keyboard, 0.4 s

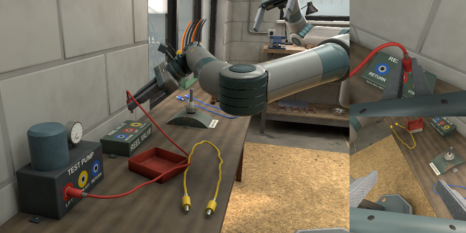R 386 49 1372, -34 68 -65, -64 33 69, 128. L -138 296 1041, -79 61 3, -17 -27 95, 17. Camera 438, 0 31 95, 100 -1 0

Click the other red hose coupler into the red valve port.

L> a2 f15 s3 k11 e4 j5 x17
